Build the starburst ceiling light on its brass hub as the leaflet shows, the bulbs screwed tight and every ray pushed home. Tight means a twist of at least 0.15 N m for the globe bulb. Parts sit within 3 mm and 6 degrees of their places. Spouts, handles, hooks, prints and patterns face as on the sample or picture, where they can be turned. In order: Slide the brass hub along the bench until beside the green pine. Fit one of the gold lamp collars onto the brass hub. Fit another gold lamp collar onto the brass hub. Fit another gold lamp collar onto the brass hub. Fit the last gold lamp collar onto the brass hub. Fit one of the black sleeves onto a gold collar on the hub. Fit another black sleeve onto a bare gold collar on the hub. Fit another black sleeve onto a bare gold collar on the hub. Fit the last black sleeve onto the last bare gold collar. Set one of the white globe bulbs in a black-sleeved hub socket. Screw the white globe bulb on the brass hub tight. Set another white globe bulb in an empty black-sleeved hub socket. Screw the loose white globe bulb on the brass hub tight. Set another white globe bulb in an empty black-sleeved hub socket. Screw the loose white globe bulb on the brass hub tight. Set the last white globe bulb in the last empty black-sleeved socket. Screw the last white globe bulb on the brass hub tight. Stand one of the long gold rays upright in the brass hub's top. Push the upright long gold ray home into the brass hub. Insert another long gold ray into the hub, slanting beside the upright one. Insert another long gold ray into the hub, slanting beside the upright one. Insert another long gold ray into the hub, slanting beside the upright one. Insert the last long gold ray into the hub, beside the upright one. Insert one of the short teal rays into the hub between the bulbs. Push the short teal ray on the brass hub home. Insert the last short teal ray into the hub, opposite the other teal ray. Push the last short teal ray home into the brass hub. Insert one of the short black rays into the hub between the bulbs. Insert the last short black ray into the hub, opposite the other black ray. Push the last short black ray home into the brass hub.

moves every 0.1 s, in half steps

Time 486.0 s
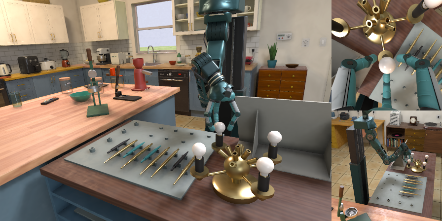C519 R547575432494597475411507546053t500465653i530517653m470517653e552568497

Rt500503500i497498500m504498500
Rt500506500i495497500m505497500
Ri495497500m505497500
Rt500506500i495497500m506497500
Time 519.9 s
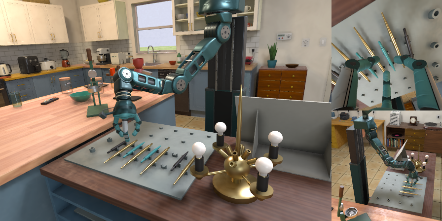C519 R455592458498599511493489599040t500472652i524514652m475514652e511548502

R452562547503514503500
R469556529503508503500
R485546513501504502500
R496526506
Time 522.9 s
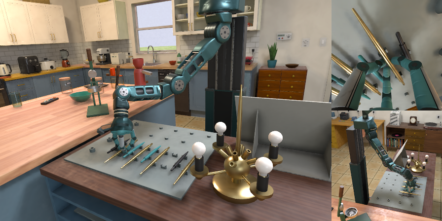C519 R450610463497599512498488599013t500490652i518510653m489506652e510549506

Rt500528479i461478468m535480469
R500498500t500529478i459476464m533481468
R500488500t500527479
R500476500t500526480
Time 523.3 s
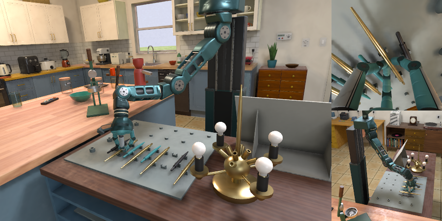C519 R450609463497599512498488599005t500494650i517510653m495503648e510549506

R500470500500502500500m531482470
R500470500
R502480499
hold
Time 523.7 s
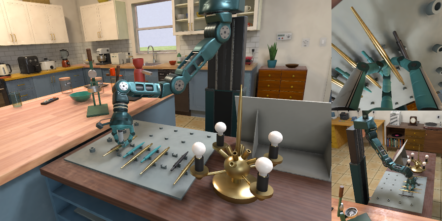C519 R450604463497599512499488599005t500494650i517510653m495503648e510549505

R500498500
hold
hold
hold
R503478497498498501500
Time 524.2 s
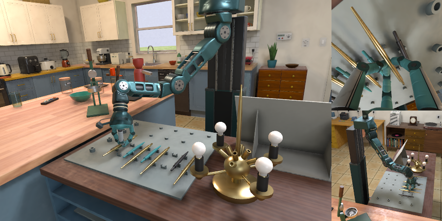C519 R450603463497599512499488599005t500494650i517510653m495503648e510549505

R510458491495496497500
R524448471487492492500
R539448453479488486500
R548452442472484484500
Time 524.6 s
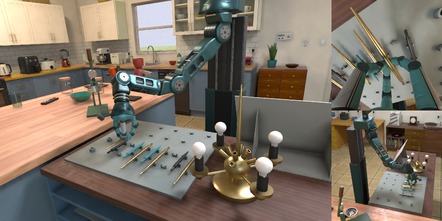C519 R457593456503600500492500600005t500494650i517510653m495503648e510549505

R553460436470482485500
R557464435469480483500
R559464436469480483500
R561462436469480483500
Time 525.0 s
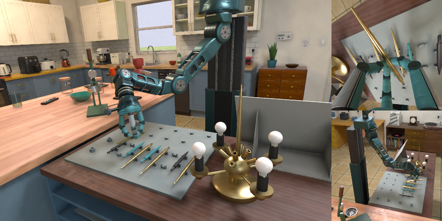C519 R467586443514597482481521596005t500494650i517510653m495503648e511549503

R564462437469482483500
R564464437469482483500
R564466439469482483500
R564464439467482483500
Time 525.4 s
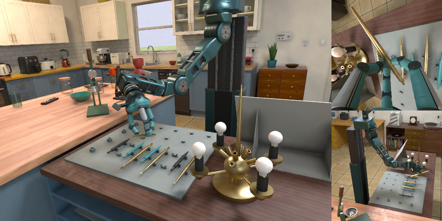C519 R483577428531587462471547584005t500494650i517510653m495503648e513549501

R566462438467482483500
R569462440467482483500
R571462441469482483500
R574460442469482483500
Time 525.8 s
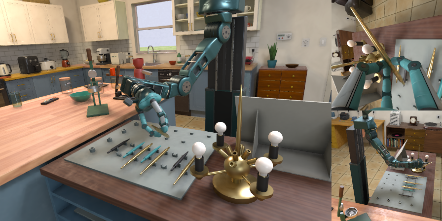C519 R496569416545574450468566568005t500494650i517510653m495503648e516550497

R573458440467482483500
R576460442465484484500
R578460441467484483500
R582462442467486483500
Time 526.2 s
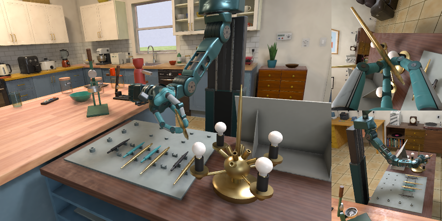C519 R515559402561552440471585544005t500494650i517510653m495503648e520549491

R583462439465486484500
R583466439465486484500
R583466437466488486500
R581480444468490487500
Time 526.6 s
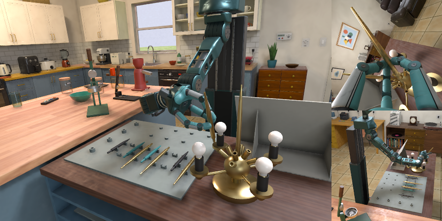C519 R533551388571529436477596519005t500494650i517510653m495503648e526546483

R576496454471492488500
R555516480481496494500
R530530501
R509526510498500501500
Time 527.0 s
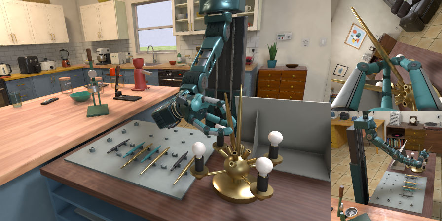C519 R543555385574519436481598507005t500494650i517510653m495503648e530543477

hold
R499500503
hold
hold
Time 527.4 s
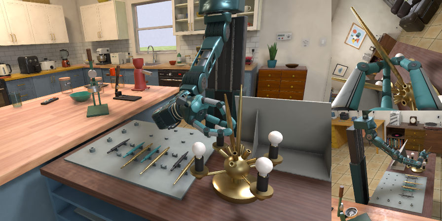C519 R543555385574519436481598507005t500494650i517510653m495503648e530543477

R503502501
R501506504
R501508504499500498500
R501510504
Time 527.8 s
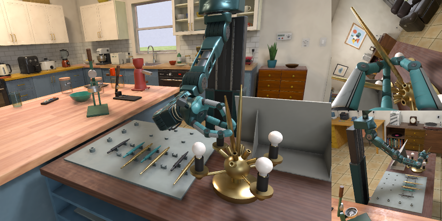C519 R543556386574519436481598507005t500494650i517510653m495503648e530543478

R503508503
R504508505
R504508505
R503510503
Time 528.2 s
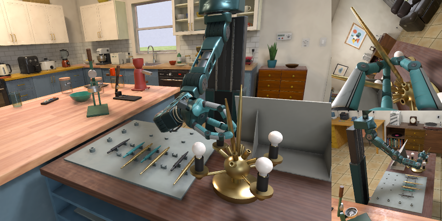C519 R544558387574518435482598506005t500494650i517510653m495503648e531544478

R503508503
R503508503
hold
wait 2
R503508503
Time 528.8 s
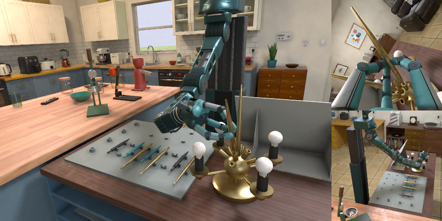C519 R544559387574518435482598506005t500494650i517510653m495503648e531545478

R506514504503500501500
R506518506
R507522508
R507524508
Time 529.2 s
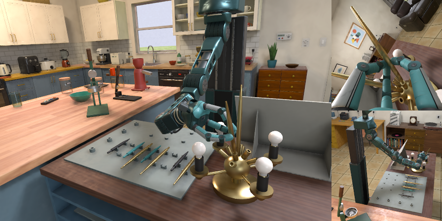C519 R544561388574518435481598506005t500494650i517510653m495503648e531546479

R509524508
R509520508
R508518506
hold
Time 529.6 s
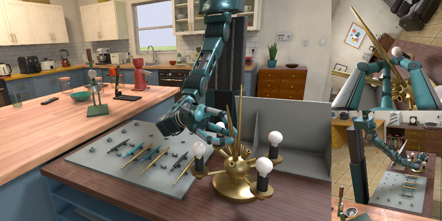C519 R545563389574518435481598506005t500494650i517510653m495503648e532547480

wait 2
R503504501t500523483i462478469m528484474
R500502500500500500500t500508494i476486485m512493490
R500500500t500490501i496498497m492504501
Rt500483503i503502500m485509504
